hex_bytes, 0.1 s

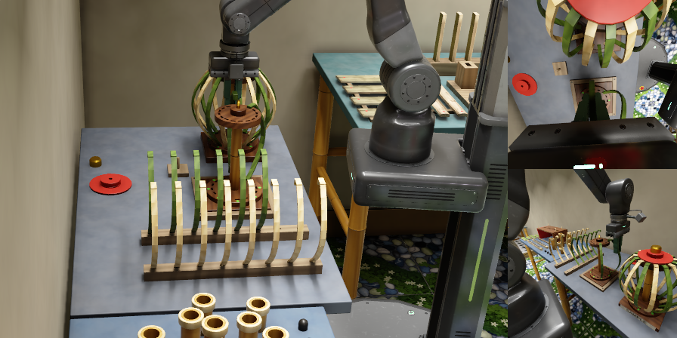R -9 783 1825, -1 100 -1, 99 1 16, 10. Base. Camera 1742, 3 46 89, 100 -5 0

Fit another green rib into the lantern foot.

7E2800805800800800FF0800800800
